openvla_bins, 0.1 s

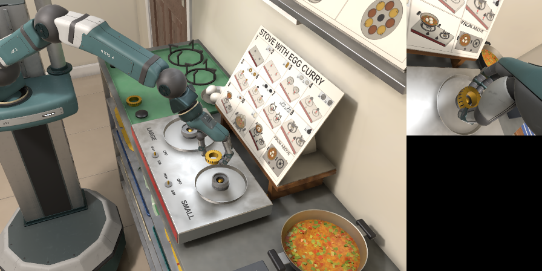R 29 54 1105, -1 77 63, 90 28 -33, 40, tips 15 19 124, 21 74 125, 4 74 126. Base. Camera 887, 0 -77 -63

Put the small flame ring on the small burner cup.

133 134 123 128 129 129 67 128 128 128 128 128 128 128 128 128 128 128 128
